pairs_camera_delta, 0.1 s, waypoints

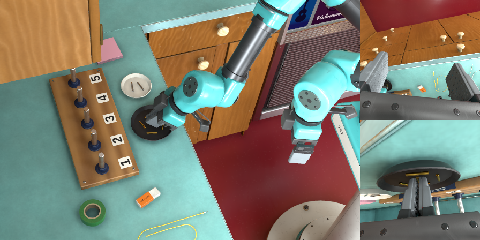R -69 0 1542, -64 40 65, -5 83 -56, 3. L 264 43 1327, -8 56 82, -3 83 -56, 94. Camera 1301, 8 -56 -82

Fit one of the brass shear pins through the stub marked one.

R: position x=-7 y=-3 z=-27 rotation rx=-0.1 ry=-0.3 rz=+0.2 grip=-3
